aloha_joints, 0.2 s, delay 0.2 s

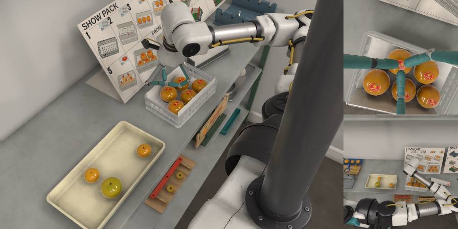R joints 73 78 -65 138 78 -92 158, 481 -345 906, 20 -6 -98, -18 -98 2, 13, tips 0 -11 167, 11 6 169, -13 8 171. Torso joints 284. Base. Camera 15 230 1628, 39 -52 -76, -79 -61 1
[1.282, 1.363, -1.135, 2.401, 1.356, -1.613, 2.754, 0.07, 0.000, -0.011, 0.167, 0.011, 0.006, 0.169, -0.013, 0.008, 0.171, 0.284, 0.000, 0.000, 0.000]

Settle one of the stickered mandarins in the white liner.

[1.436, 1.298, -1.095, 2.280, 1.609, -1.778, 2.706, 0.05, 0.000, -0.011, 0.167, 0.010, 0.005, 0.167, -0.010, 0.006, 0.168, 0.284, 0.000, 0.000, 0.000]
